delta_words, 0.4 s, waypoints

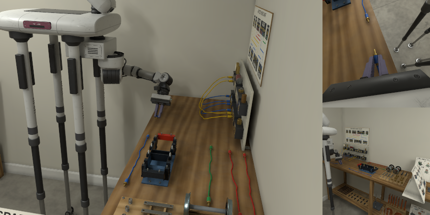R 6 675 1566, -18 77 -61, -96 -1 28, 12. Base. Camera 717, 1 37 93, 100 -4 0

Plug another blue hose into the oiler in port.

R right 124 up 85 near 17 ccw 24 close 12 B500500500
